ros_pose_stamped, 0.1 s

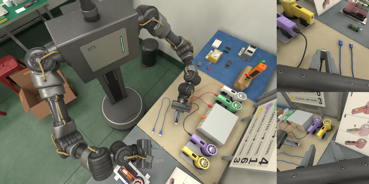R 630 -32 221, 45 67 -59, 83 -55 1, 43. L 537 195 55, 52 -61 -59, -76 -65 0, 15. Base. Camera 593 -111 894, -39 22 -89, 54 84 -2
right_pose: {position: {x: 0.6300, y: -0.0315, z: 0.2210}, orientation: {x: -0.785, y: -0.423, z: -0.400, w: 0.213}}
right_gripper: {position: 0.0432}
left_pose: {position: {x: 0.5374, y: 0.1955, z: 0.0551}, orientation: {x: 0.811, y: -0.373, z: 0.410, w: 0.190}}
left_gripper: {position: 0.0147}
base: {forward: 0.0000, left: 0.0000, turn_left: 0.000}

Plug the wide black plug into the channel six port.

right_pose: {position: {x: 0.6308, y: -0.0313, z: 0.2207}, orientation: {x: -0.785, y: -0.423, z: -0.400, w: 0.213}}
left_pose: {position: {x: 0.5514, y: 0.2145, z: 0.0658}, orientation: {x: 0.854, y: -0.252, z: 0.437, w: 0.130}}
left_gripper: {position: 0.0002}
